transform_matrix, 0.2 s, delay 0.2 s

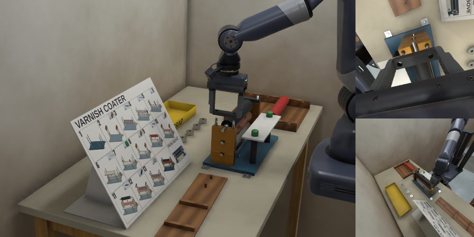R 433 148 184, 0 0 -100, 100 -1 0, 76. Base. Camera 14 1480 705, 37 -85 -37, -92 -40 2
matrix: 0.014 1.000 0.004 0.433 1.000 -0.014 0.002 0.148 0.003 0.004 -1.000 0.184; gripper: 0.076
base: 0.000 0.000 0.000

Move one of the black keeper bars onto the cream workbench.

matrix: 0.014 1.000 0.003 0.403 1.000 -0.014 0.003 0.209 0.003 0.003 -1.000 0.208; gripper: 0.066
